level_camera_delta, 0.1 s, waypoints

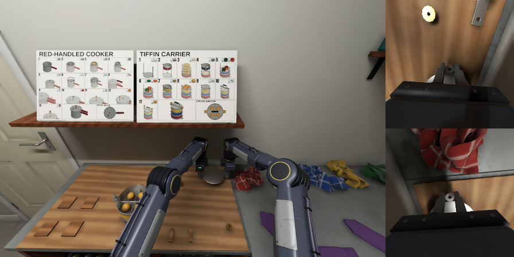R 204 667 579, 0 100 1, -2 1 -100, 22. L 39 666 582, 0 100 0, 1 0 100, 22. Base. Head 0 31. Camera 722, 0 51 86, 100 0 0

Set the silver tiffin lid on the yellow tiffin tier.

R469467468500500500478 L471466468500501500478 B500500500 E499501
